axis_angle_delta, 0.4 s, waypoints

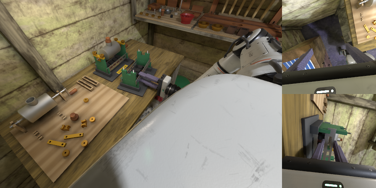R 475 -421 77, 98 20 1, -2 3 100, 34. L 466 398 295, 0 0 -100, 0 -100 0, 128. Base. Head -46 50. Camera 123 -55 529, 45 -46 -77, -72 -70 0

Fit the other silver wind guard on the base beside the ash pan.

right position: 0.0 0.0 -0.2; rotation: 0.96 0.29 0.02 1.3; gripper: 2.3
left position: 0.0 0.0 0.0
base: 0.0 0.0 0.0
